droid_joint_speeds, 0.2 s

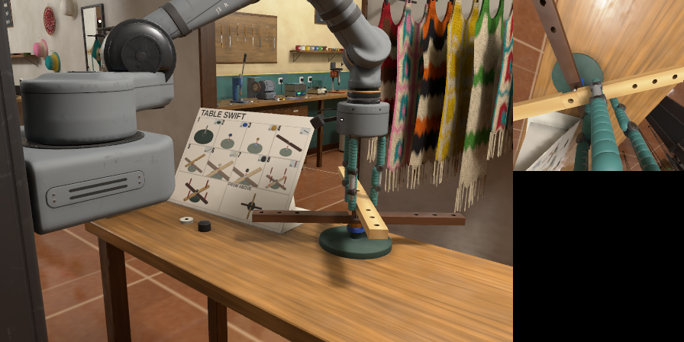R joints -30 55 50 88 -13 49 -19, 581 -101 123, 0 1 -100, -34 -94 0, 46. Torso joints 892. Base. Camera -197 -560 400, 70 67 -24, 69 -72 -1

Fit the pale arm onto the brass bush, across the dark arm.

[0.01, -0.02, 0.02, -0.02, -0.02, 0.01, 0.02, 0.71, 0.000, 0.000, 0.000, 0.00]
